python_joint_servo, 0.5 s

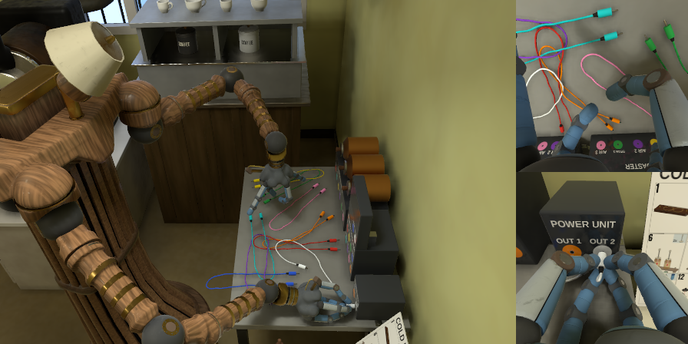R joints 28 69 -115 87 -18 -49 -118, 892 7 36, 91 27 -32, -1 -74 -67, 7, tips 0 -17 179, 15 1 178, 4 9 178, -9 4 177. L joints 72 91 -100 123 85 -81 20, 548 361 138, 0 1 -100, -85 53 0, 24, tips 0 21 163, 144 0 160, 0 -22 163, -146 0 157. Torso joints 350. Base. Camera 921 -841 1328, -27 72 -64, 95 32 -5
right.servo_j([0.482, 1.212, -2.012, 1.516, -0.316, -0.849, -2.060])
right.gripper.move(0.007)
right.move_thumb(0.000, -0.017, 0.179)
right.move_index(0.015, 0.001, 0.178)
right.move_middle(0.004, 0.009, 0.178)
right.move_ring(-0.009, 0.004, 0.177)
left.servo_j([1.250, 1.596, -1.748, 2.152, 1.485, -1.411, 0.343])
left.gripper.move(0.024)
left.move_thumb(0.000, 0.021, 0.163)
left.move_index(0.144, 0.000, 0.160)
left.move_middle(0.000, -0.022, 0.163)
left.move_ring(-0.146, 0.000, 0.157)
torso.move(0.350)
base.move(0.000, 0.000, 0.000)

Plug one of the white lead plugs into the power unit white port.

right.servo_j([0.444, 1.215, -1.998, 1.443, -0.295, -0.807, -2.056])
right.gripper.move(0.000)
right.move_thumb(0.000, 0.024, 0.147)
right.move_index(-0.037, 0.000, 0.129)
right.move_middle(0.000, -0.041, 0.126)
right.move_ring(0.041, 0.000, 0.127)
left.servo_j([1.246, 1.594, -1.749, 2.143, 1.487, -1.411, 0.338])
left.move_thumb(0.000, 0.022, 0.163)
left.move_index(0.147, 0.000, 0.156)
left.move_middle(0.000, -0.022, 0.162)
left.move_ring(-0.147, 0.000, 0.157)
base.move(0.000, 0.000, -0.001)
